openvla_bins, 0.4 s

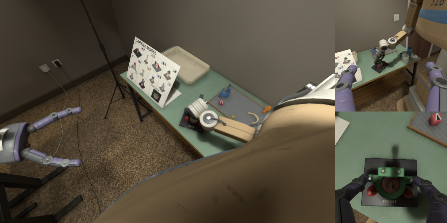R 167 13 800, 17 12 98, 93 32 -20, 81, tips 0 -50 146, 0 47 147. L -236 58 349, 92 -9 39, 29 83 -48, 126, tips 0 75 146, 0 -74 147. Base. Camera 767, 0 -54 -84

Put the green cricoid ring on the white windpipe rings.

128 127 127 128 128 128 138 128 115 129 128 146 130 128 128 128 128 128 128 255 128 128 128 128 128 128 128 128 128
